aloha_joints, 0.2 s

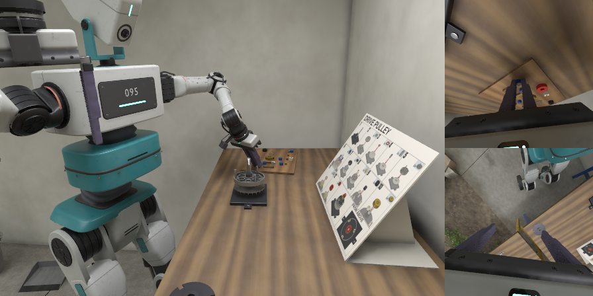R joints 143 70 -105 113 -58 115 -106, 320 -339 1160, 0 1 -100, 44 90 1, 128. L joints 90 84 -118 133 -137 88 -53, 331 468 848, 18 50 -85, -94 34 0, 15. Torso joints 361. Camera 765 -570 1273, -48 83 -30, 87 49 -5
[1.577, 1.475, -2.066, 2.322, -2.388, 1.544, -0.922, 0.11, 2.498, 1.228, -1.825, 1.967, -1.009, 2.008, -1.856, 1.00, 0.361]

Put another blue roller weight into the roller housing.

[1.584, 1.479, -2.060, 2.323, -2.376, 1.548, -0.932, 0.05, 2.498, 1.228, -1.825, 1.967, -1.009, 2.008, -1.856, 1.00, 0.361]
